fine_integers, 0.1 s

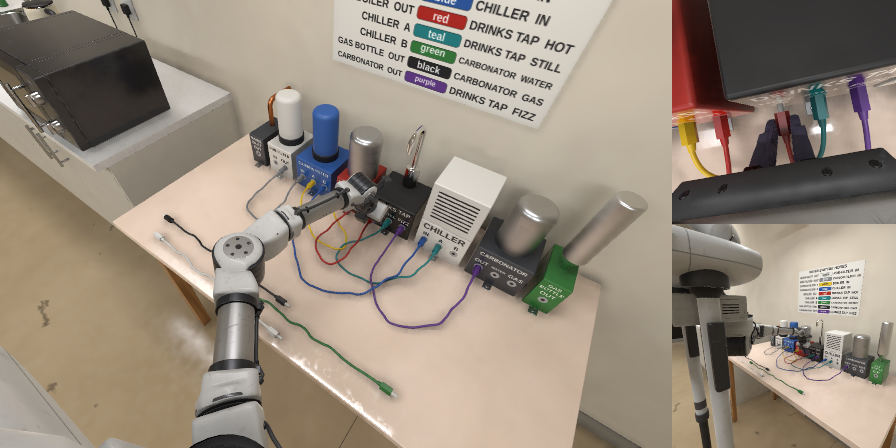R 943 206 57, 43 0 -90, 1 -100 1, 18. Base. Camera 305 -69 829, 55 35 -76, 57 -82 3
94268,20639,5747,30566,199,6943,1759,0,0,0

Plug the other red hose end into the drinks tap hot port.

95059,20604,5744,30562,176,7039,0,2,-3,-2
